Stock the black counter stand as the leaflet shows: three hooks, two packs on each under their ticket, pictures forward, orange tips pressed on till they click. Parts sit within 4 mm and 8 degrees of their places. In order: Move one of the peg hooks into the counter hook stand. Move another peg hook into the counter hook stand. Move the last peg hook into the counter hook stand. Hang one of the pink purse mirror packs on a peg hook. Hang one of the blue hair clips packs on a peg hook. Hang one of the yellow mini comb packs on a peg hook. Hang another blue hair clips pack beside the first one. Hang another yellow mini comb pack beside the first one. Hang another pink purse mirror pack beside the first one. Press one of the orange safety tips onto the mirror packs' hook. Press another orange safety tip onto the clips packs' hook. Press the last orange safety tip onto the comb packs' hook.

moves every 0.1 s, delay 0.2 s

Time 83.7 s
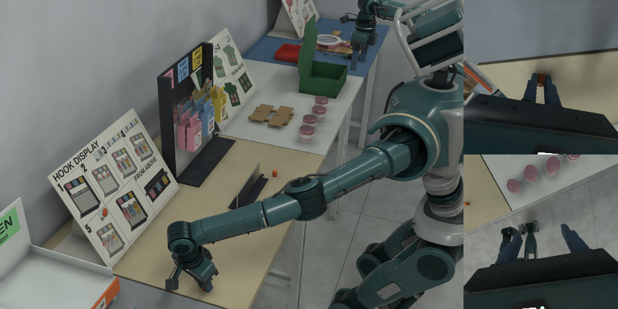C531 R612690720496600503552500586079e685657732 L486760522524594525428500569014e545689518

L500482531492509509500
L499483545490513513500
L497482553489515515500
L497480558488516517500
L497480559489516519500
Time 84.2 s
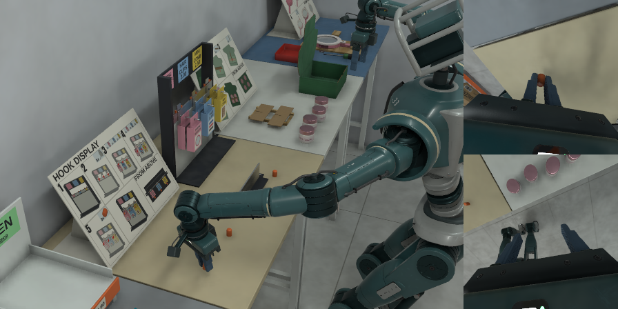C531 R612690720496600503552500586079e685657732 L485750537511599509439500579014e550681511

L497479560490517520500
L497479561491517520500
L496478561493517521500
L496478562494517521500e484488525
L496477563495517521500
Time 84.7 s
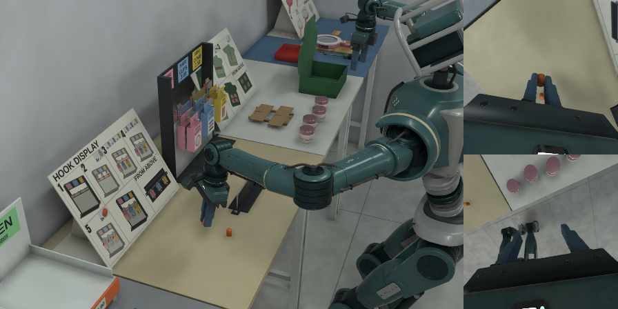C531 R612690720496600503552500586079e685657732 L483737572470595490469500595014e545678518

L496477562496517522500
L497478563498517522500
L498477564499516522500
L498476565501517522500
L498476565502517522500
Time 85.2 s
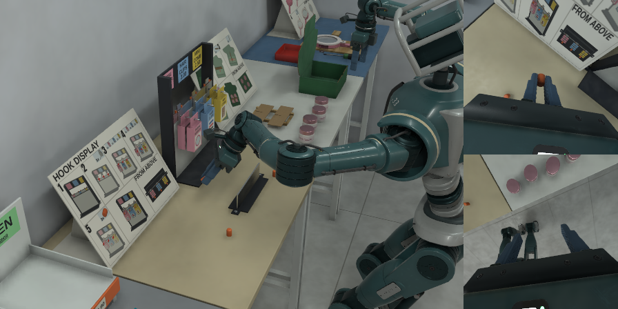C531 R612690720496600503552500586079e685657732 L481726603436577497496500600014e536673535

L498476564504517522500
L499476561505516521500e494496533
L500480552505513518500e496497527
L500483544504511514500e497501523
L500488530503508510500
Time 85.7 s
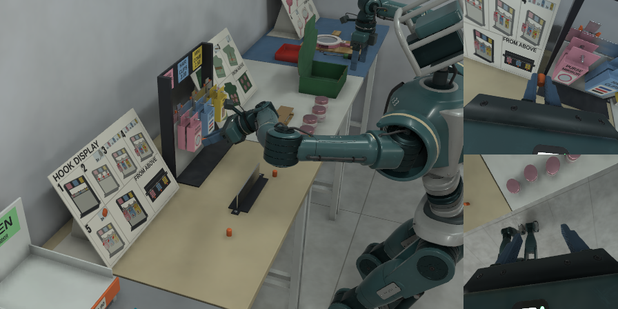C531 R612690720496600503552500586079e685658732 L480713637414546523526500597014e532671553

L500492518502505506500
L500497508501502503500
L500499502501501501500
L500500500
hold
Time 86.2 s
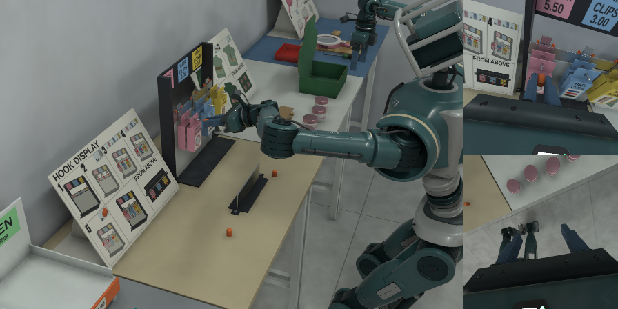C531 R612690720496600503552500586079e685658732 L480708649412533534536501593014e531672558

L499500500
L494499501
L490497501
L490497501
L493499502
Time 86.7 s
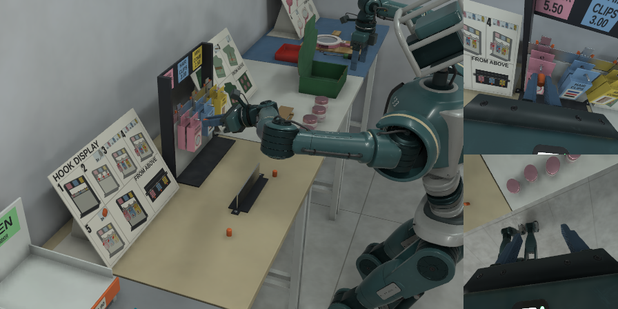C531 R612690720496600503552500586079e685658732 L479708650412532534536500593014e531672558

L494500503
L494500502
L493500502
L494500502
L495500501
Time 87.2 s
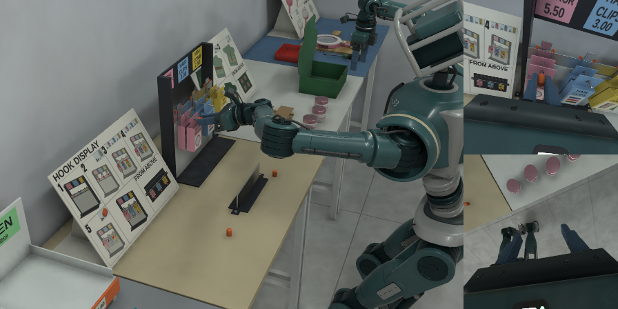C531 R612690720496600503552500586079e685658732 L475707650412533534536500593014e531672559

L495500501
L495501501
L494501501
hold
L494501502
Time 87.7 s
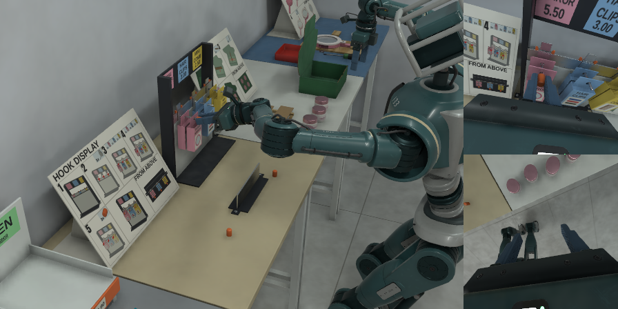C531 R612690720496600503552500586079e685658732 L475707651412533534536500593014e531672559

hold
L494501501
L495501501
L495501501
hold
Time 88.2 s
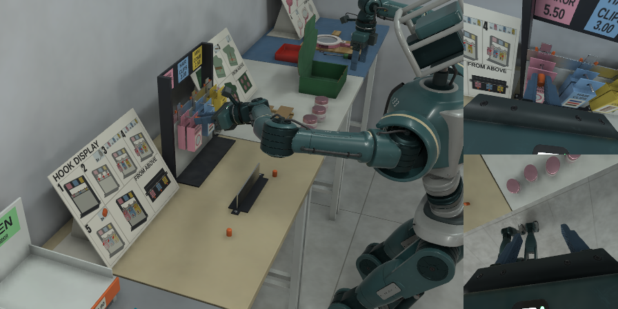C531 R612690720496600503552500586079e685658732 L474707651412533534536500593014e531672560

hold
L498501500
L500501499500499500510
hold
hold
hold
